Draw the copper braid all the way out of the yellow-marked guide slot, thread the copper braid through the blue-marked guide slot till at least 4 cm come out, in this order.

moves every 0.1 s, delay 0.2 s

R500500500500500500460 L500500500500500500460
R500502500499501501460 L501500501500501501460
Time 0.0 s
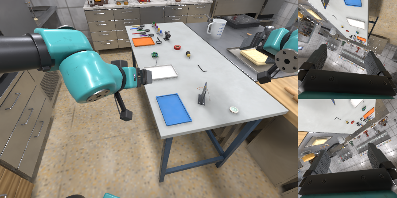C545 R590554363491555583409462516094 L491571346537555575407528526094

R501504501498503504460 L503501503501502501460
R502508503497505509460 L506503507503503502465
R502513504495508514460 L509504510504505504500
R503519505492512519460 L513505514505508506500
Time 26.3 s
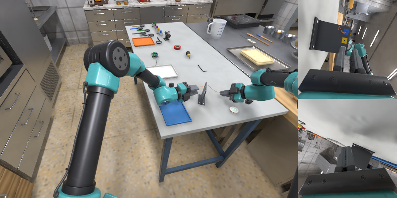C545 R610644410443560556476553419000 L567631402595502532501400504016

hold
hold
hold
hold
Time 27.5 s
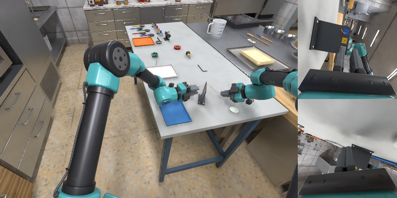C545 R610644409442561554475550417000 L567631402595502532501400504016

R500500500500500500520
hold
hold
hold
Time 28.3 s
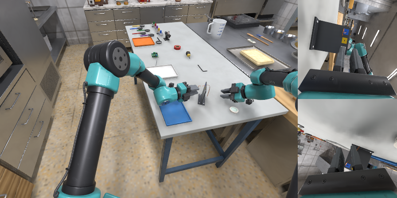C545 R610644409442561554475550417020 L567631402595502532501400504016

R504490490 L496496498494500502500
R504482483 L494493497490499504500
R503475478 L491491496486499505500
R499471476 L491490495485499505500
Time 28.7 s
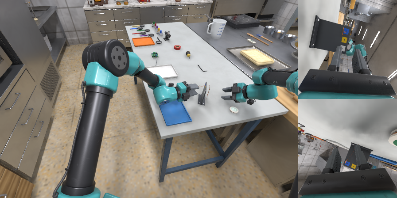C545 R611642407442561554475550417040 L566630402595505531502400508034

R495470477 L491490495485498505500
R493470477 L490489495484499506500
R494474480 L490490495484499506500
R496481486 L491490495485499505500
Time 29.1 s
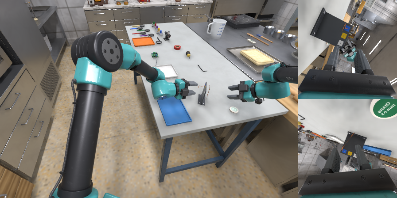C545 R611632398443561554475550417040 L562626400594517531508404527040

R497489492 L492492496487499505500
L494493498490499504500
L497496498494499502500
hold
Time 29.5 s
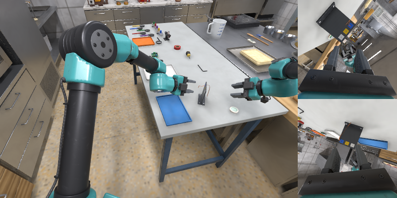C545 R609622390443561554475550417040 L558622398591532527516415550040

hold
hold
L500500500
hold
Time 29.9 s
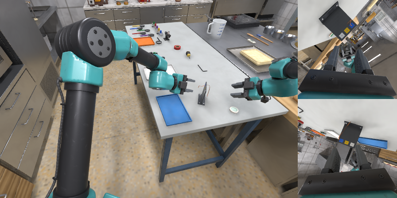C545 R608621390442561554475550417040 L557621397590535526517418555040

hold
hold
hold
hold
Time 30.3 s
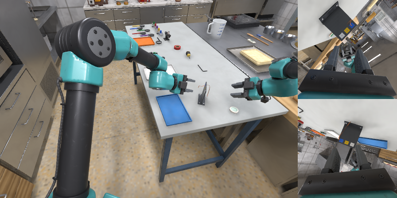C545 R608621390442561554475550417040 L557621397590535526517418555040

hold
hold
hold
hold
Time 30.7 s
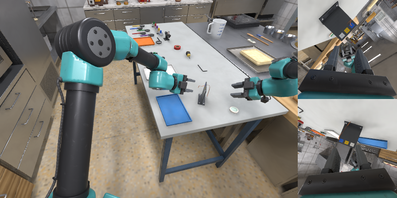C545 R608621390442561554475550417040 L557621397590535526517418555040

done
